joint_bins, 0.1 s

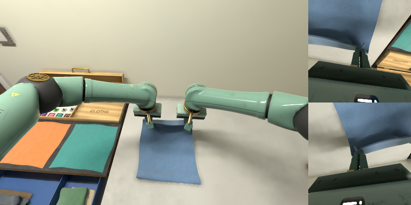R joints 85 14 -107 70 92 -71 81, 573 -71 945, 29 1 -96, -6 100 0, 4. L joints 84 19 -107 77 89 -73 91, 560 103 940, 29 1 -96, -6 100 0, 4. Torso joints 424. Base. Head 9 43. Camera 121 13 1467, 72 11 -68, 15 -99 0

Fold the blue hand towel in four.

127 127 128 125 122 133 127 6 127 127 128 126 122 131 129 8 128 128 128 128 128 128
